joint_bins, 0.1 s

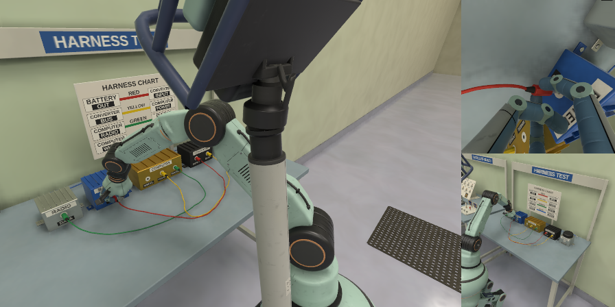R joints -24 31 82 -28 34 45, 613 227 48, 46 -1 -89, 89 -4 46, 20, tips 0 28 101, 16 1 143, -9 2 141. Torso joints 177. Base. Camera -201 460 638, 61 -64 -46, -71 -70 2

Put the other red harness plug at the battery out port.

129 131 122 131 130 124 9 128 128 128 128 128 128 128 128 128 128 128 128 128
